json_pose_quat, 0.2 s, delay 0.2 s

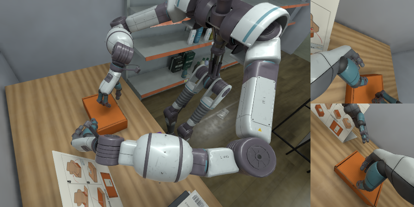R 594 -72 916, -12 -2 -99, 96 27 -12, 42, tips 21 27 154, 30 90 155, 6 89 154. L 757 42 938, -36 -87 -35, -80 9 60, 40, tips 21 -28 153, 30 -88 155, 5 -88 154. Base. Camera 804 499 1562, -45 -51 -73, -83 54 14
{"right": {"position": [0.594, -0.072, 0.916], "rotation": [0.040, -0.604, -0.795, 0.046], "gripper": 0.042, "thumb": [0.021, 0.027, 0.154], "index": [0.030, 0.090, 0.155], "middle": [0.006, 0.089, 0.154]}, "left": {"position": [0.757, 0.042, 0.938], "rotation": [0.555, 0.659, -0.489, 0.137], "gripper": 0.040, "thumb": [0.021, -0.028, 0.153], "index": [0.030, -0.088, 0.155], "middle": [0.005, -0.088, 0.154]}, "base": [0.000, 0.000, 0.000]}

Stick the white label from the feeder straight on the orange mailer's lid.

{"right": {"position": [0.614, -0.108, 0.918], "rotation": [0.033, -0.473, -0.880, 0.038], "index": [0.030, 0.089, 0.155]}, "left": {"position": [0.747, 0.067, 0.943], "rotation": [0.462, 0.625, -0.610, 0.153]}}
